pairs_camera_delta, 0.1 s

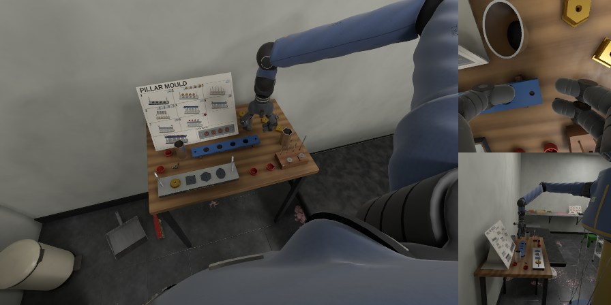R 136 -116 971, 0 59 81, 100 0 0, 50, tips 0 -37 160, 15 35 161, -15 35 161. Head -22 53. Camera 783, 0 -59 -81

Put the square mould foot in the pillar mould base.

position x=+49 y=-17 z=+13 rotation rx=+0.1 ry=-4.9 rz=-7.4 grip=+1 thumb thumb_x=+0 thumb_y=+0 thumb_z=+0 index index_x=+0 index_y=+0 index_z=+0 middle middle_x=+0 middle_y=+0 middle_z=+0
